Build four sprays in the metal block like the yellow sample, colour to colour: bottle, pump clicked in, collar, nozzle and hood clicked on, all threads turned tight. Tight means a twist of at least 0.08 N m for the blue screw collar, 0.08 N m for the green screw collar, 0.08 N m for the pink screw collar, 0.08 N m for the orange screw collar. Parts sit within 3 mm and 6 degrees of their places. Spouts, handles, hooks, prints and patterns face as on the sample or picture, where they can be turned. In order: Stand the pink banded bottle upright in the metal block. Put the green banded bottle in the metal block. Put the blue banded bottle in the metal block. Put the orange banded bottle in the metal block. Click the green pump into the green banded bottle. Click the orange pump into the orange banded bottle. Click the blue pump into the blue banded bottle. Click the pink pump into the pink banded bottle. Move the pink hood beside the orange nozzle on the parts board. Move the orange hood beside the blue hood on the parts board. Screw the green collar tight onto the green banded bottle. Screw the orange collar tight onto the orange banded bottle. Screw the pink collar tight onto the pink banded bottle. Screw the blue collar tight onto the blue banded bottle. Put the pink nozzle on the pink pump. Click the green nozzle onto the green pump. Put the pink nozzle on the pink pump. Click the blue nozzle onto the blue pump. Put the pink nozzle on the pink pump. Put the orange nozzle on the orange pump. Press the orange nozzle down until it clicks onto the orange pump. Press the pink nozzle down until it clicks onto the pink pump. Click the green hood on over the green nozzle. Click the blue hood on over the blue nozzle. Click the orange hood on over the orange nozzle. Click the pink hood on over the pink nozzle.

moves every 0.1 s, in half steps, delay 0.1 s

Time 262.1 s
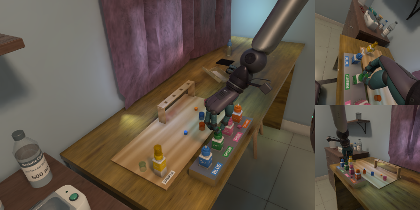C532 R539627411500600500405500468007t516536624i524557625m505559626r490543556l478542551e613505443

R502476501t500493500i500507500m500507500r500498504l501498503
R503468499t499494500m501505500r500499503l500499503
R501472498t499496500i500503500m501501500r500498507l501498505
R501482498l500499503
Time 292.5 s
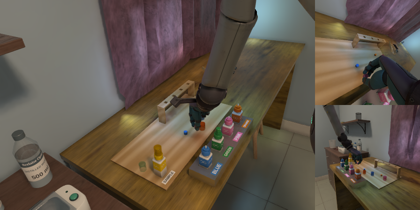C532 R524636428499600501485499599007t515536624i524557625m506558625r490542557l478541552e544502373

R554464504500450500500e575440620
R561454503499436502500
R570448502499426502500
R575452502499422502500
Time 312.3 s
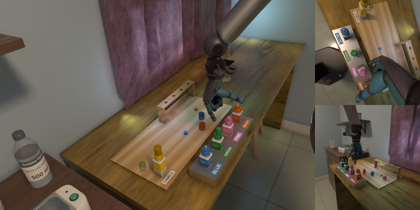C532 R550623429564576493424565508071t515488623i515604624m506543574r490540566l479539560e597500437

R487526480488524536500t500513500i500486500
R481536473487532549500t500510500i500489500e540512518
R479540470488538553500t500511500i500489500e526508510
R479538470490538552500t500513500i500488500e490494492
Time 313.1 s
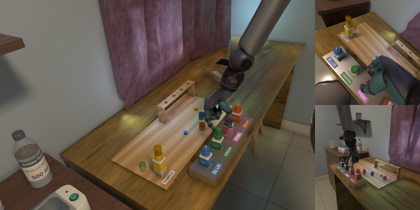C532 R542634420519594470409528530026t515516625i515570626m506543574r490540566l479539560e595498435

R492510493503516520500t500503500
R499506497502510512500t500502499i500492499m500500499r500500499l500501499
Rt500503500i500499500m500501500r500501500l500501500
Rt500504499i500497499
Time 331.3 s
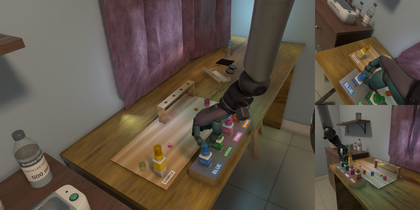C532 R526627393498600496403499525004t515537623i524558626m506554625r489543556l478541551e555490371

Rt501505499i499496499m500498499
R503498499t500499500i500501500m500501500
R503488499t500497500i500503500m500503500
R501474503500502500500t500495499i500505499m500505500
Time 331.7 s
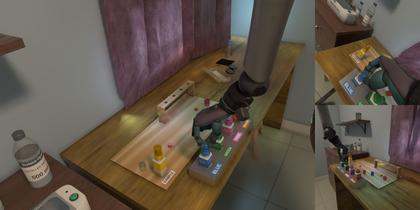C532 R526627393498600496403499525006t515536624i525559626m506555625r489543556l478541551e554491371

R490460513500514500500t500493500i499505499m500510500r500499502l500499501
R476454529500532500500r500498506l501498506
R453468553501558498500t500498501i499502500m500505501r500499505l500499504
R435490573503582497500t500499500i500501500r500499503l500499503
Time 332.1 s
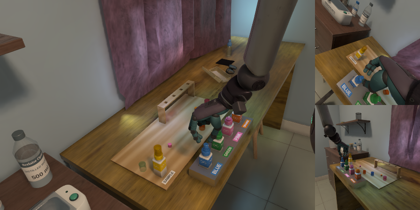C532 R524622395498600496405499532020t515530624i524565625m506564625r490542558l478540553e560486370

R420526587503600497500r500500502l500500502
R413556590503608497500t500499500
R412586588503606499500r500500502
R414602582503600499500r500500502l501500502e399712376
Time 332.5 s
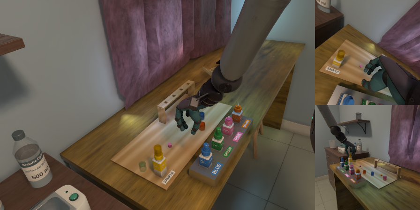C532 R512624409499600498435501576022t515529624i524565625m506565626r490541563l478540557e553494356

R430598569503582499500r500500502e420702414
R447580557503564499500
R471550536503540499500r500500501
R486526518502522501500r500499501l500500501
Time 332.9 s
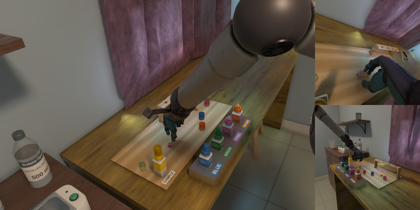C532 R499640421500600499481501598022t515528624i524566625m506565626r490541565l479539559e538526341

hold
hold
hold
hold
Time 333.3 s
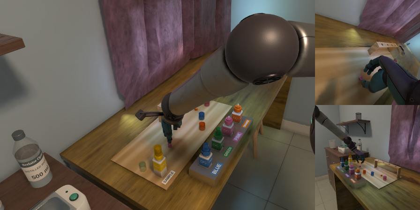C532 R497644424499600500490500600022t515528624i524566625m506565626r490540566l478539560e536533339

hold
hold
R504498501
hold
hold
R504500501
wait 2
R502502501500490500500
R503506499500480500500
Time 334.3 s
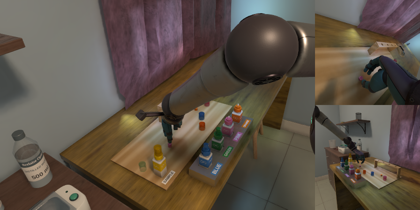C532 R497644424500600500490500599022t515528624i524566625m506565626r490540566l478539560e536533339

R503516499500474500500
R503526499500474500500
R502534501500480500500
R502536501
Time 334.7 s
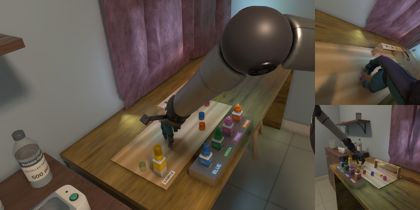C532 R497647424500600500476500597022t515528624i524566625m506565626r490540566l478539560e535531343

R502530501500496500500
R502518501t500504500i500496500m500494499
hold
R502502501500502500500t500504500i500496500
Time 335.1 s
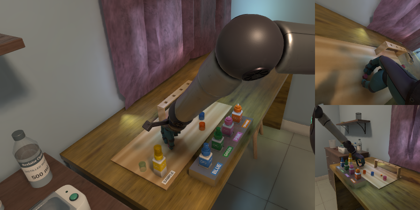C532 R497652424500600500473500596019t515530624i524564625m506562625r490540566l478539560e533534345

Rt500504500i500495500m500496500
Rm500496500
Rt500503500i500495500
Rt500499500i500495500m500501500
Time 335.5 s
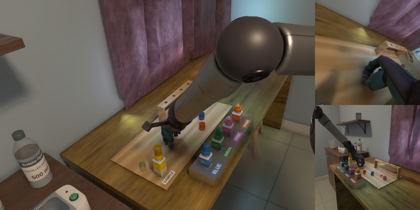C532 R497652424500600500474500596010t515533624i524559625m506558625r490540566l478539560e533535345

Ri500495500
Rt500502500i499499500m500499500
Rt501508498i499499499m500496499r500500499l501500498
Rt501507498i499500499m500497499r500500497
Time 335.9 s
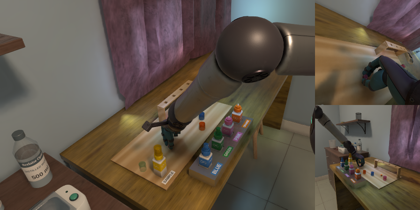C532 R497652424500600500474500596010t515532625i524556626m506558625r490540566l478539560e533535345

R508496501500496500500m500497499l501500497
R513492501500490500500t500506499i499497499r500500497
R530482505500470500500t500506499i499496499m500496499r500500497l500500498
R555470509500442500500l500500498
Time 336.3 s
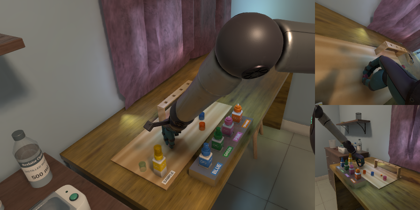C532 R498652424501600500470500595008t515534624i524557625m506557626r490540563l479539557e533534346

R577456511500416500500r500501498l500500498
R591444510499398502500t500507498r500501498l500501498e547366702
R595438505497390501500t500508498m500496498r500501498
R595438503497388501500t500509498m499495498r500501498l501501498
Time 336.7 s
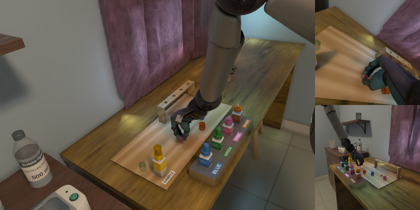C532 R511645426501600501429500571008t515534624i523556625m506557626r490541560l478540554e537515369

R595440503497390501500t501509497i500496498r500501498l501501498e590424658
R595442505497392501500r500501498l500501498e589440628
R597444506497392501500r500501498e581454599
R600444509496390499500e570464573
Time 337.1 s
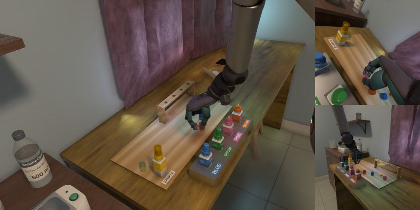C532 R526634427500600502401500514007t515535624i524556625m506557626r490542558l478541552e551500397

R605444512498388499500e556472550
R607444512499388497500
R603450513499396497500
R584472510500414496500
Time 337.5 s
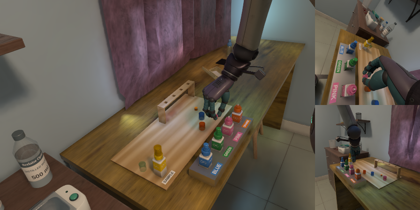C532 R542625428498600501413499451007t516535624i524556625m506557626r490542557l478542552e562495406

R561492509500438496500
R536504508499464497500
R517506505t500507498i499497499m500495497r500501499l500500499
Rt499505499i499498500m500496498r500501500l501500500
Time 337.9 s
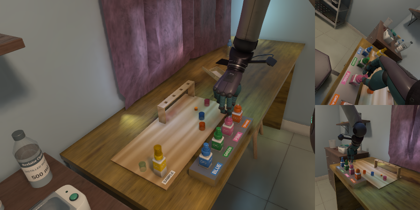C532 R552623429500600500435500424007t516535624i524556625m506557626r490542557l478542552e563495409

Rr500500501
Rl501499501
Rt500507498l500499501
hold
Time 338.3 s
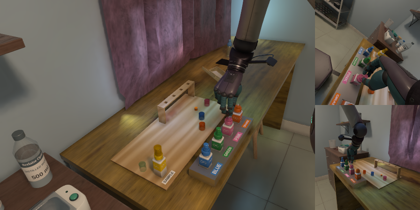C532 R552623429500600500436500423008t515534624i524556625m506557625r490542557l479541552e563496410

hold
R500498500500502500500i499497499
R501498498500508500500
R501498498500524500500
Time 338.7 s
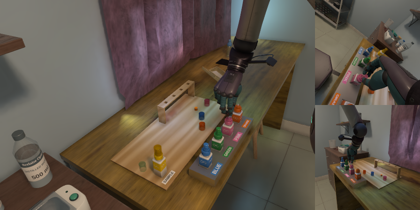C532 R552623429500600500435500424007t515534624i524556625m506557625r490542558l478541552e563496410

R501500498500542500500
R503502499500548500500
R501504498500546500500
R501508498500532500500
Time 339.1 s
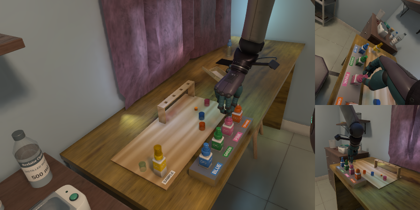C532 R552623429500600500420500440007t515534624i524556625m506557625r490542558l478541552e564494409

R501510498500518500500
R503510499
hold
hold
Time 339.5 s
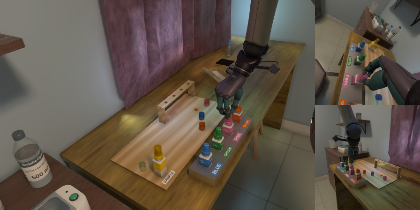C532 R552625429500600500414500449007t515534624i524556625m506557625r490542558l478541552e565494410

hold
Rt500509497i499496498m500494497
R503500499t501515495i499493497m500492496
R503502499t502519493i498492497m500490495r499500499l500501499
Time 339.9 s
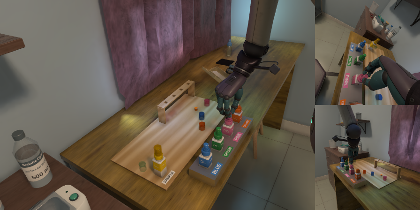C532 R552625429500600500414500449007t515534624i524556625m506557625r490542558l478541552e565494410

R503506499
R503508499500492500500r500501499
R503510499500482500500i498491497m499489495r500501499
R503508499500468500500t501521492i498490496m499488494
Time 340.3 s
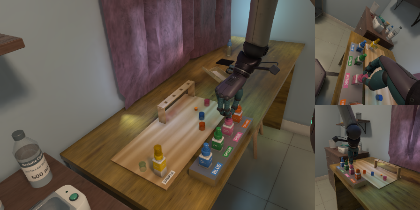C532 R552626429500600500415500447006t515535624i523556625m506556625r490543557l478542551e564495411

R503508499500458500500
R502512501500454500500
R502514501500456500500
R503516499500466500500
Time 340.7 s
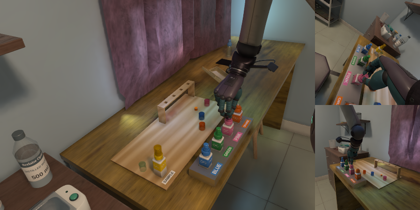C532 R552626429500600500429500429005t515535624i523555625m505556624r490543556l478542551e562497411

R503518499500478500500
hold
hold
R502508501m501491496
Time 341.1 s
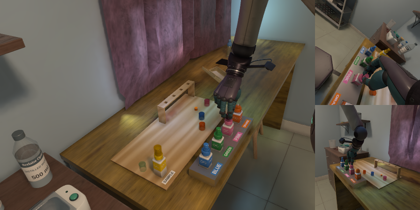C532 R552627429500600500439500421004t516536624i523554625m505555624r490543556l478542551e561499412

R503504499
R503498499
R503494499
R503492499
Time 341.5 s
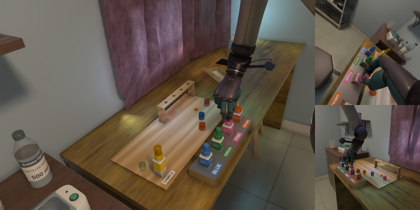C532 R552627429500600500439500421005t516536624i523554625m507556625r490543556l478542551e560499411

R503494499
Rt498514495i499495498m499491496l500500499
hold
hold
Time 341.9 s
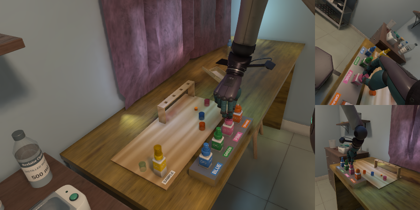C532 R552627429500600500439500421005t516535624i524554625m507557625r490543556l478542551e561498411

hold
R502498501
hold
R502496501
R503494499
hold
